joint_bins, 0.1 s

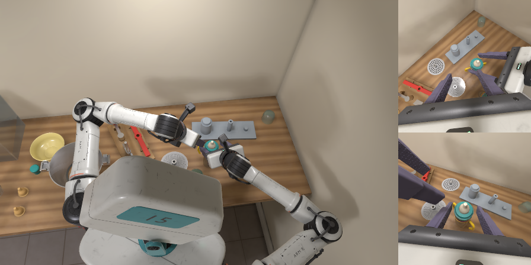R joints 82 33 -81 117 -123 59 42, 505 38 151, 50 54 -68, 73 -68 -1, 75. L joints 98 36 -70 121 -100 100 78, 452 102 235, 48 -8 -88, -10 -99 3, 79. Torso joints 359. Base. Camera -54 -142 1139, 50 21 -84, 44 -90 3

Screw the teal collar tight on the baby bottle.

131 130 130 131 133 131 128 150 130 118 122 109 135 129 128 156 128 128 128 128
